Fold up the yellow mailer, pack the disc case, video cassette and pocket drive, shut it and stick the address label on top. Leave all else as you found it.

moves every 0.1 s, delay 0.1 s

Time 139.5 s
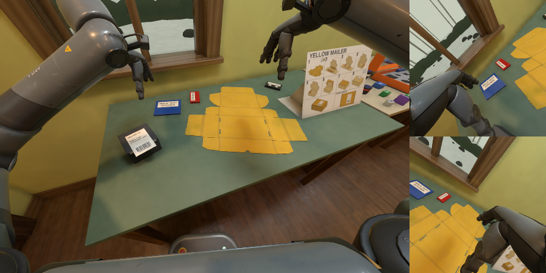C549 R552542358500600500494500600096t517487622i529606624m506607625r482607621e615532278 L447559361500600500507500400096t517513622i529394623m506393625r482393621e388554284 E496549

hold
R500499500 L500498500
R500495500e500495500 L500495500e500495500
R500490500e500489500 L500490500e500490500
R500485499e500485499 L500485499e500485500
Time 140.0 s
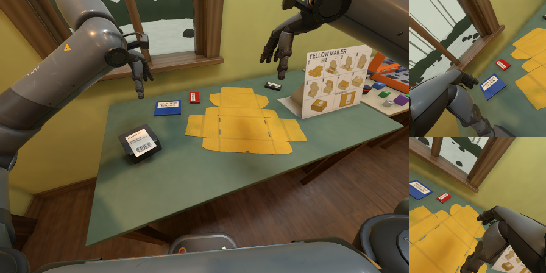C549 R552542358500600500494500600096t517487622i529606624m506607625r482607621e615532278 L447559361500600500507500400096t517513622i529394623m506393625r482393621e388555284 E496549

R500481499e499484501 L500481499e500483501
R500478500e499484502 L500479500e501482502
R500480500e499483502 L500480500e501482501
R500482500e500482500 L500482500e500482500
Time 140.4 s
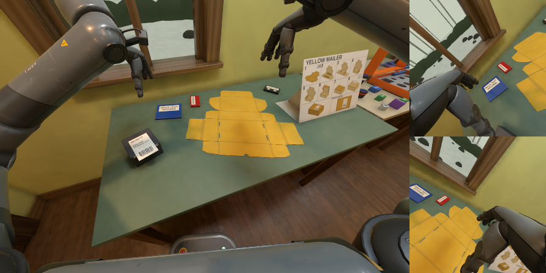C549 R552540358500600500494500600096t517487622i529606624m506607625r482607621e615532278 L447557361500600500507500400096t517513622i529394623m506393625r482393621e389554284 E496549

R500482500e500482500 L500482500e500482500
R500483500e500482500 L500483500e500483500
R500482500e500482500 L500482500e500482500
R500482500e500482500 L500482500e500482500
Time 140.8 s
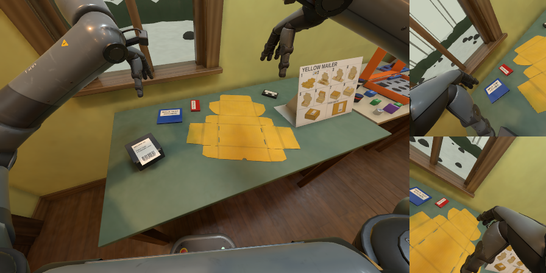C549 R552540359500600500494500600096t517487622i529606624m506607625r482607621e615532279 L447557361500600500507500400096t517513622i529394623m506393625r482393621e389555284 E496549

R500482499e500482500 L500482500e500482500
R500482499e500482500 L500482499e500482499
R500480500e500480500 L500481499e500481500
R499480500e500480500 L500480500e500480500
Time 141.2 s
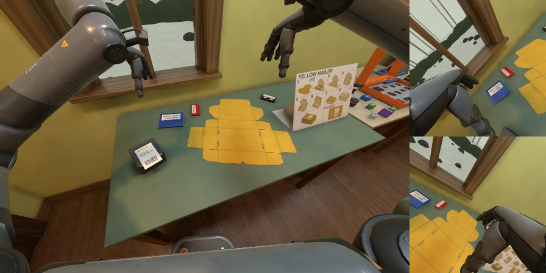C549 R552540358500600500494500600096t517487622i529606624m506607625r482607621e615533278 L447557361500600500507500400096t517513622i529394623m506393625r482393621e389555284 E496549

R500481500e500481500 L500481500e500480500
R500482500e500481500 L500482500e500481499
R500479500e500479500 L500479500e500480500
R500479500e500479500 L500479500e500480500
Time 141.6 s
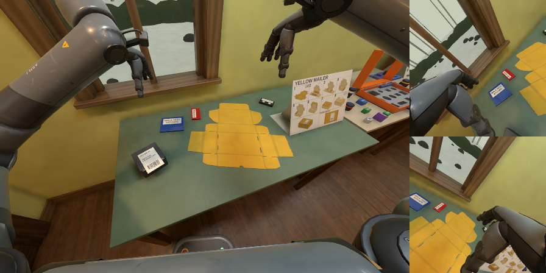C549 R552541358500600500494500600096t517487622i529606624m506607625r482607621e615533278 L447557361500600500507500400096t517513622i529394623m506393625r482393621e389555284 E496549

R500480500e500480499 L500480500e500480500
R500482499e500482500 L500482500e500482500
R500481500e500481500 L500481500e500481500
R500481500e500480500 L500481500e500481499
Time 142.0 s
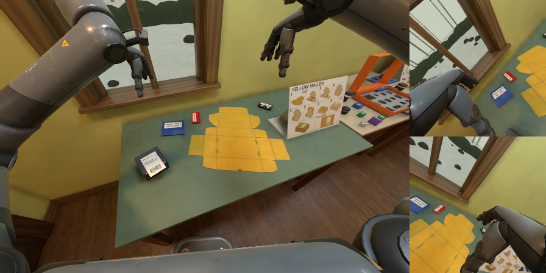C549 R552540358500600500494500600096t517487622i529606624m506607625r482607621e615532278 L447557361500600500507500400096t517513622i529394623m506393625r482393621e389555284 E496549

R500479500e500480500 L500480499e500480499
R500480499e500479500 L500479499e500479500
R500480499e500479499 L500479500e500479500
R500481500e500481500 L500481500e500481500
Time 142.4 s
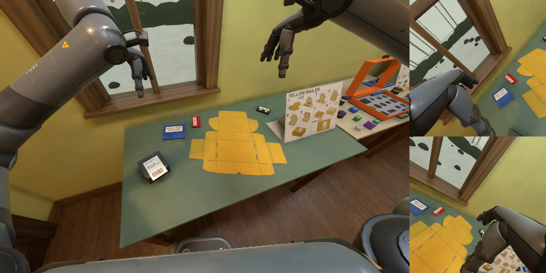C549 R552541358500600500494500600096t517487622i529606623m506607625r482607621e615533278 L447557361500600500507500400096t517513622i529394623m506393625r482393621e389555284 E496549

R500484500e501482499 L500485500e499483499
R500490500e501484498 L500490500e499486498
R500495500 L500495500
hold
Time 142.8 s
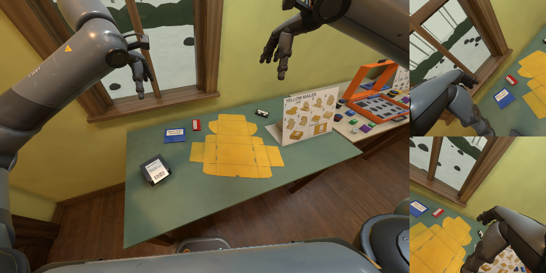C549 R552542358500600500494500600096t517487622i529606623m506607625r482607621e615532278 L447559361500600500508500400096t517513622i529394623m506393625r482393621e388555284 E496549

hold
L500499500
hold
hold
B500500497
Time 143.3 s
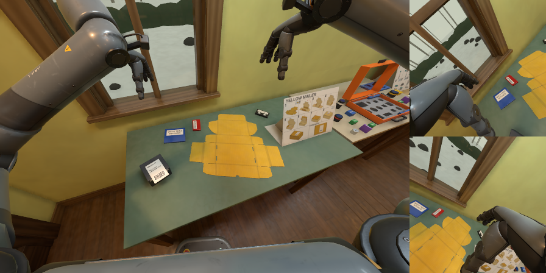C549 R552542358500600500494500600096t517487622i529606623m506607625r482607621e615532278 L447559361500600500507500400096t517513622i529394623m506393625r482393621e388554284 E496549

B500500489
R500500500 B500500478
R502500500 B500500467
L503499500 B500500457
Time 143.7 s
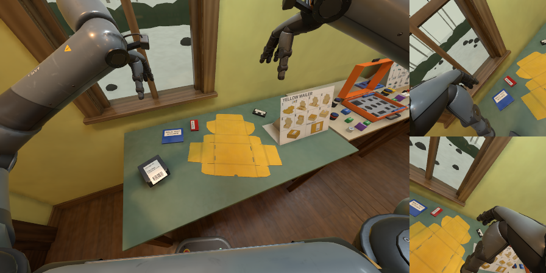C549 R552542358500600500494500600096t517487622i529606623m506607625r482607621e616532278 L447559361501600500507500400096t517513622i529394623m506393625r482393621e389554284 E496549

R503500499 L503499500 B500500448
B500500441
L501499500 B500500435
B500500430
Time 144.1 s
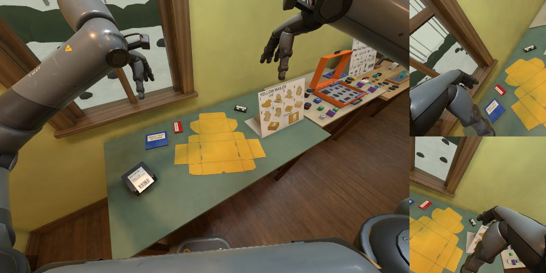C549 R552542358500600500494500600096t517487622i529606623m506607625r482607621e615532277 L447559361500600500507500400096t517513622i529394623m506393625r482393621e389554284 E496549

B500500425
R501500499 B500500422
B500500421
R501499499 L501500499 B500500422
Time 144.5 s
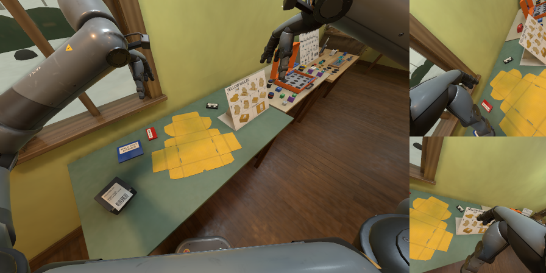C549 R552542358500600500494500600096t517487622i529606623m506607625r482607621e615531277 L447559361500600500507500400096t517513622i529394623m506393625r482393621e389554284 E496549

B500500423
B500500426
B500500432
B500500438
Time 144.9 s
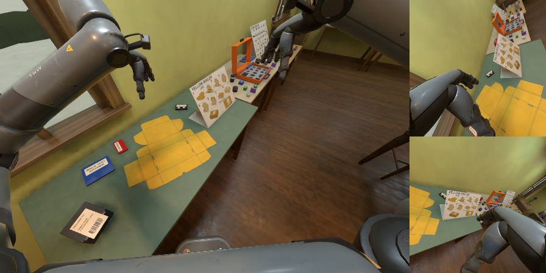C549 R552542358500600500494500600096t517487622i529606623m506607625r482607621e615531277 L448559361500600500507500400096t517513622i529394623m506393625r482393621e389554284 E496549

B500500445
B500500454
R498500500 L498499499 B500500464
B500500473
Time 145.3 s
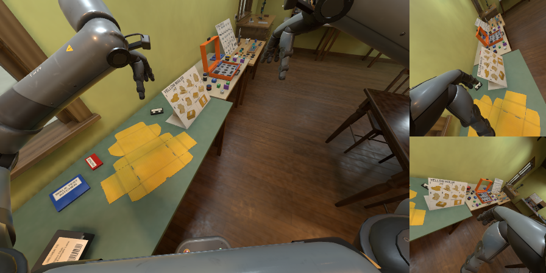C549 R552542358500600500494500600096t517487622i529606623m506607625r482607621e615531277 L448559361500600500507500400096t517513622i529394623m506393625r482393621e388554284 E496549

B500500483
R498499500 L498500500
L498500500 B505500500
B513500501
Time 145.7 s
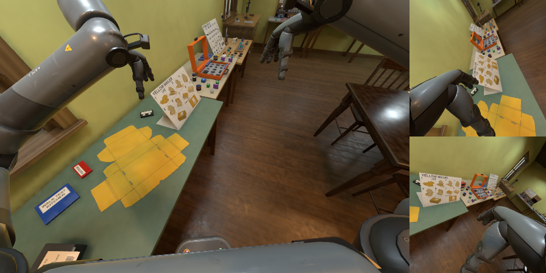C549 R552542358500600500494500600096t517487622i529606623m506607625r482607621e615532278 L447559361500600500507500400096t517513622i529394623m506393625r482393621e388554284 E496549

B522500501
B531500501
B539500500
R500502504 B546500500
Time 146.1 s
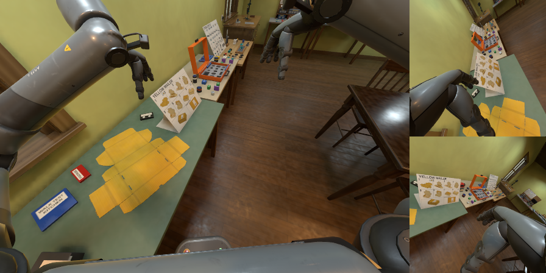C549 R552541358500600500494500600096t517487622i529606623m506607625r482607621e615532279 L447558361500600500507500400096t517513622i529394623m506393625r482393621e388554285 E496549

B552500500
B557500501
B561500501
B564500501
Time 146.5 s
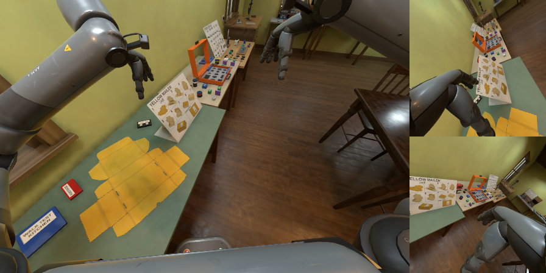C549 R552542358500600500494500600096t517487622i529606623m506607625r482607621e615532278 L447559361500600500507500400096t517513622i529394623m506393625r482393621e388554284 E496549

B565500500
B565500500
B563500500
B560500501
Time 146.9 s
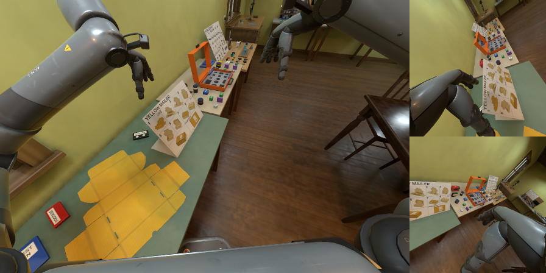C549 R552542358500600500494500600096t517487622i529606623m506607625r482607621e615532278 L447559361500600500507500400096t517513622i529394623m506393625r482393621e389554283 E496549

B556500501
B551500500
B545500500
B537500500
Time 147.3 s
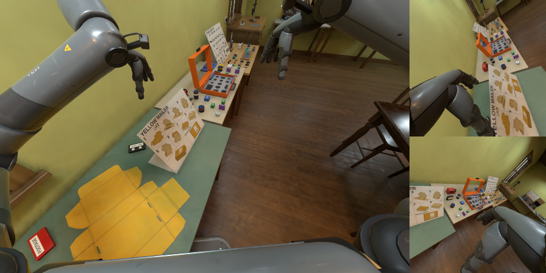C549 R552542358500600499494501600096t517487622i529606623m506607625r482607621e615532277 L447559361500600500507500400096t517513622i529394623m506393625r482393621e389554283 E496549

B529500500
B520500500
B511500500
B503500503
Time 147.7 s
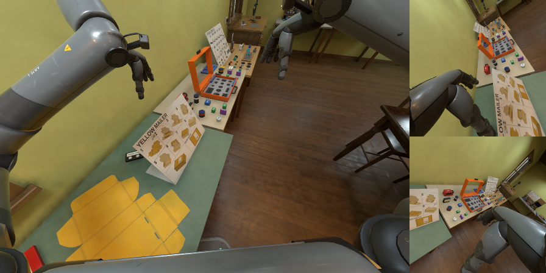C549 R552542358500600499494501600096t517487622i529606623m506607625r482607621e615532277 L447559361500600499507499400096t517513622i529394623m506393625r482393621e389554283 E496549

B500500510
L500499497 B499500522
R498500500 B500500535
L497501501 B500500546
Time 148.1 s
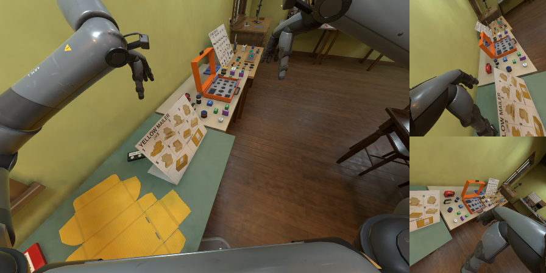C549 R552542358500600500494500600096t517487622i529606623m506607625r482607621e615532278 L447559361500600500507500400096t517513622i529394623m506393625r482393621e388554284 E496549

L496501501 B500500555
B500500562
R499498499 B500500569
R499499499 B500500573
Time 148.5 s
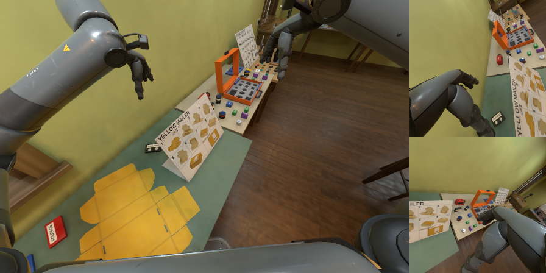C549 R552542358500600499494501600096t517487622i529606623m506607625r482607621e615532278 L447559361500600500507500400096t517513622i529394623m506393625r482393621e388554283 E496549

B500500576
R499500500 L499500500 B500500577
B500500576
B500500572
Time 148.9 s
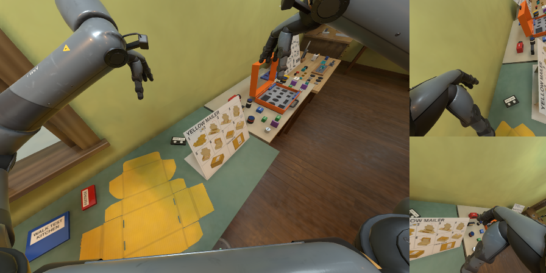C549 R551542359500600500494500600096t517487622i529606623m506607625r482607621e615532278 L446559361500600500507500400096t517513622i529394623m506393625r482393621e388554283 E496549

B500500567
B500500560
B500500552
L502500500 B500500541
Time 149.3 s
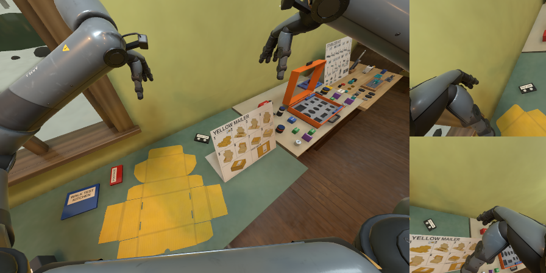C549 R551542359500600500494500600096t517487622i529606623m506607625r482607621e615532279 L447559361500600500507500400096t517513622i529394623m506393625r482393621e388554283 E496549

R502500500 B500500530
R502500499 L502500500 B500500519
hold
R503500499 L502499500
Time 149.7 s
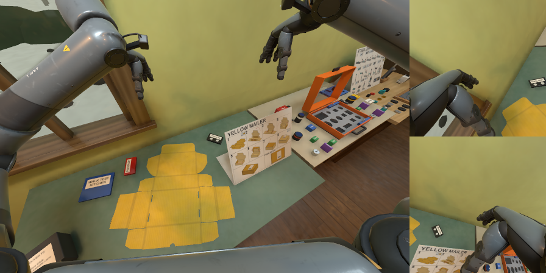C549 R552542359500600500494500600096t517487622i529606623m506607625r482607621e615532278 L447559361501600500507500400096t517513622i529394623m506393625r482393621e389554283 E496549

hold
hold
hold
hold
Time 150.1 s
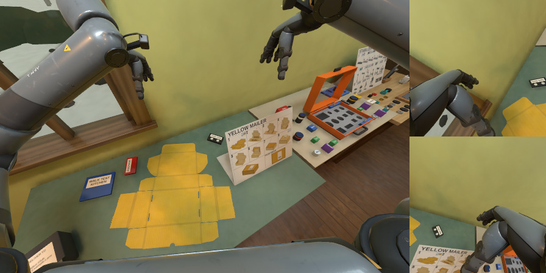C549 R552542358500600500494500600096t517487622i529606623m506607625r482607621e615532278 L447559361500600500507500400096t517513622i529394623m506393625r482393621e388554284 E496549

E502501
E519508
E547521
E575533
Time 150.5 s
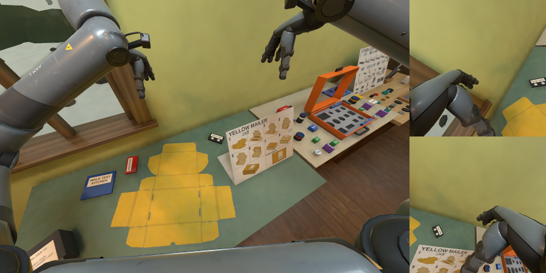C549 R555542357500600500496500600096t517487622i529606623m506607625r482607621e616531276 L450559362500600500505500400096t517513622i529394623m506393625r482393621e390554286 E497550

E588539
E578535
E550522
hold
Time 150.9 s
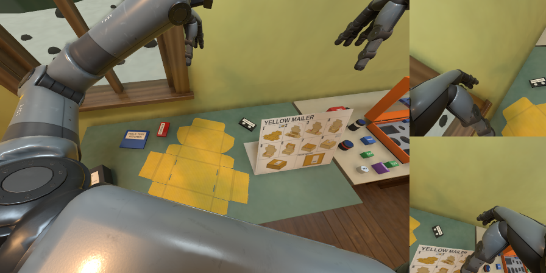C558 R593539335500600500529500596096t517487622i529606623m506607625r482607621e624529237 L495556373500600500472500404096t517513622i529394623m506393625r482393621e414552321 E516558

hold
hold
hold
hold
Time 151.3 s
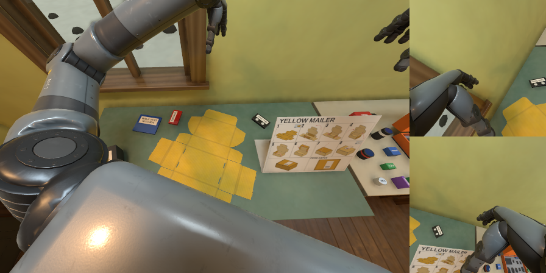C560 R601538327500600500537500593096t517487622i529606623m506607625r482607621e624528227 L507555374500600500464500407096t517513622i529394623m506393625r482393621e421551329 E521560

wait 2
Lm500508500r500502501
Lm500530495r502525501
Li500501500m500553475r505554485
Lm500552455r504559459
Lm500531458r502539447
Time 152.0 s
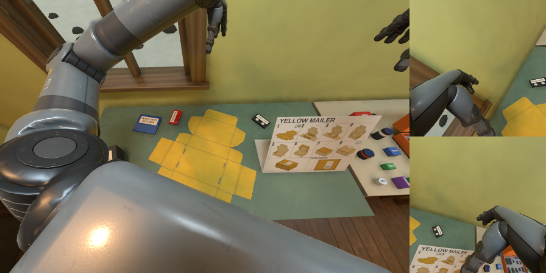C560 R601538327500600500537500593096t517487622i529606623m506607625r482607621e624528227 L507555374500600500464500407086t517513622i529394624m506426618r485421621e421551329 E521560

Lm500510475
hold
Lr500500495
R497504500500499500500 L500503500t500497501i499508502m500500499
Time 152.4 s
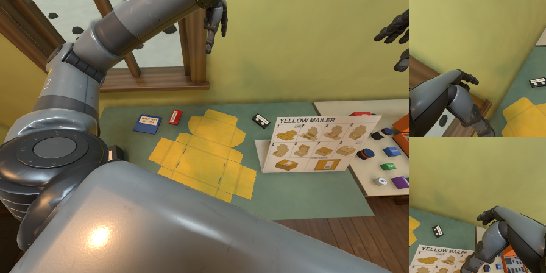C560 R601538327500600500537500593096t517487622i529606623m506607625r482607621e624528227 L507555374500600500464500407071t517513622i529395624m506456576r487460569e421551329 E521560

R485518502500493500500 L501517502t500492502i499514502
R474534504500487500500 L503532504499500500500t500488501i499515498
R467543506500484500500 L503541505t500489501i499511495
R464546506501483500500 L504544505499500501500t500490497i500510488
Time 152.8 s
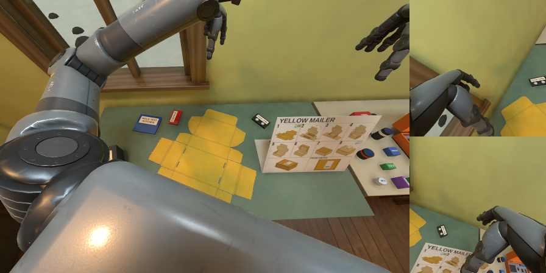C560 R595546328500600499527500596096t517487622i529606623m506607625r482607621e625530227 L508563375500600499464499407056t517505624i528409625m506456575r487460567e421554328 E521560

R463547505501482500500 L504545505499500501500t500490491i499511486
R464547505500482501500 L504546505499500500500t500487485i500506491
R463547505500482501500 L504546505499500500500t500489487i500503496
R463547505501483501500e499523514 L504546505499500500500t500496500i500503499
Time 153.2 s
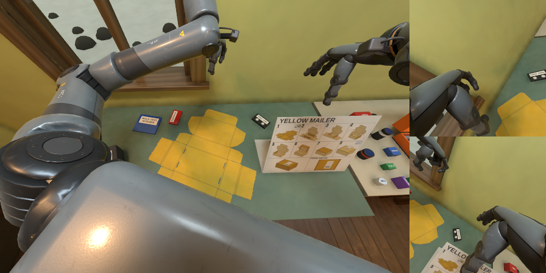C560 R579567330500600500500500600096t517487622i529606623m506607625r482607621e625539230 L510583377499600497464497407034t517490616i527422610m506456575r487460567e420562326 E521560

R463547506501483500500e497524517 L504545505499500500500t500490502i499513495m500500497r500500498
R464547506500482500500 L504545505499500500500t500500499i500499500m500499500r500499500
R464547505500482501500 L503546505499500500500t501490493i500506498m500500499r500500499
R464547505501483501500 L504546505499500500500t500503495i501494501m500500502r500500501e504515496
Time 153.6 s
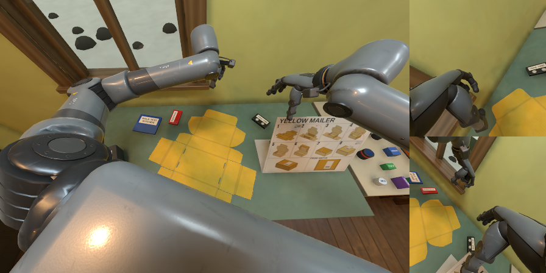C560 R563588333500600500473500596096t517487622i529606623m506607625r482607621e624550238 L511603379498600495464495407021t517481612i526430607m506456573r487460566e421570323 E521560

R464547505501483500500 L504545505499500500500i500497501e506514497
R464547505501482500500 L504545505m500500501e507515496
R464547506501482500500 L504546505499500500500
R464547506500483500500 L504545506i500499500
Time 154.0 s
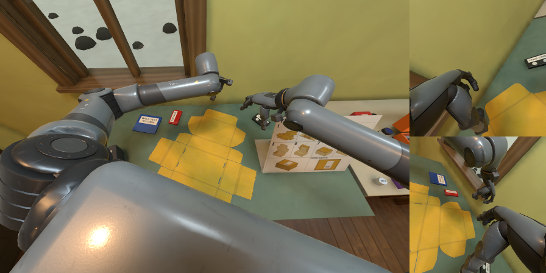C560 R546609335500600501448499585096t517487622i529606623m506607625r482607621e619563247 L513624381498600493464493407026t517483607i527425609m506456575r487460566e423577322 E521560

R464547506500483501500 L505545507500500500500
R465548506501483501500 L507544509500500500500
R469550507501483500500 L509543512
R475551510500483499500 L510541514500500500500
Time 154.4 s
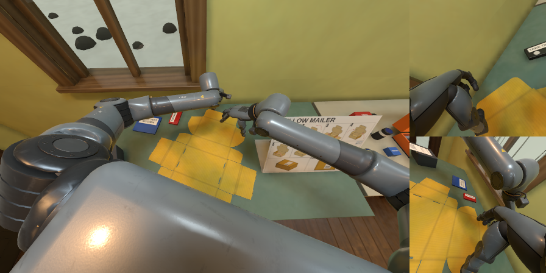C560 R530631338499600500427499568096t517487622i529606623m506607625r482607621e610574257 L515644384497600492464491407027t517484607i527424609m506456575r487460567e430584320 E521560

R485552513499485498500e474509525 L510536515
R493550513498488497500 L509531514
R498541512499491497500 L508525512
R500530509499494498500 L506518509
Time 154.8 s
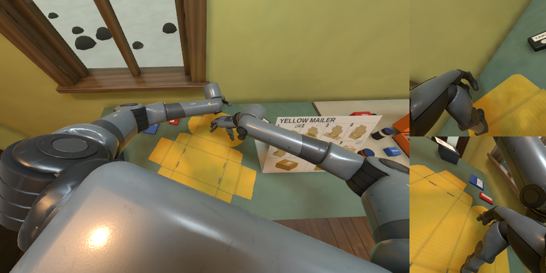C560 R522654342502600498413503549096t517487622i529606623m506607625r482607621e598580268 L519661390497600491464490407027t517484607i527424609m506456575r487460567e441589319 E521560

R500515504500497499500 L503509504
hold
hold
hold
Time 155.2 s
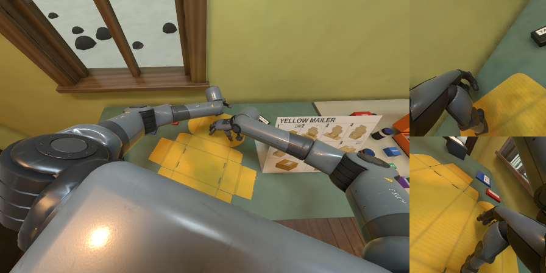C560 R522662345504600498410505544096t517487622i529606623m506607625r482607621e593582271 L521666393497600492464491407027t517484607i527424609m506456575r487460567e446590319 E521560

R501501500
R501503500
R500506500
R499507500
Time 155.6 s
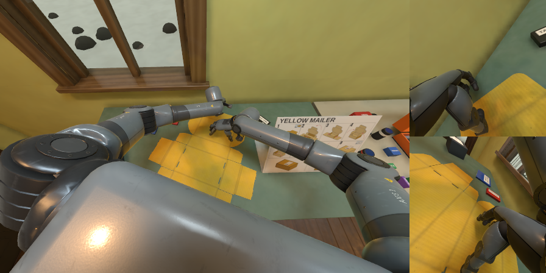C560 R522662345504600498410505544096t517487622i529606623m506607625r482607621e593582271 L521666393497600492464491407027t517484607i527424609m506456575r487460567e446590319 E521560

R500506500
R500506500
R500507500
R500507500
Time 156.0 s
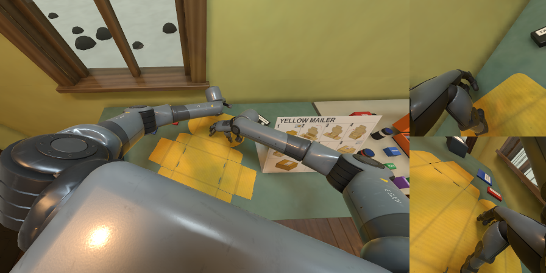C560 R522665345504600498410505544096t517487622i529606623m506607625r482607621e592583271 L521666393497600492464491407027t517484607i527424609m506456575r487460567e446590319 E521560

R500505500
R500503500
hold
hold
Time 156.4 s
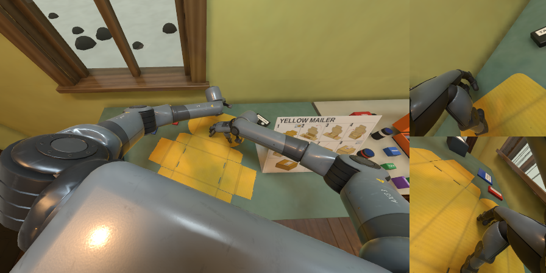C560 R522667345504600498410504544096t517487622i529606623m506607624r482607621e591584271 L521666393497600492464491407027t517484607i527424609m506456575r487460567e446590319 E521560

hold
R501505500
R501508500
R501510500m500501501
R501513500498500498500
